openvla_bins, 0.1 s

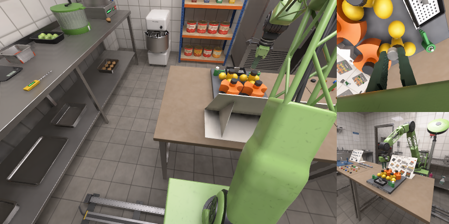R 510 -268 835, 0 65 76, 45 -68 58, 20. Base. Camera 622, 0 -64 -77

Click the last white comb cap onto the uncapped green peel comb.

143 124 138 128 126 126 0 128 128 128
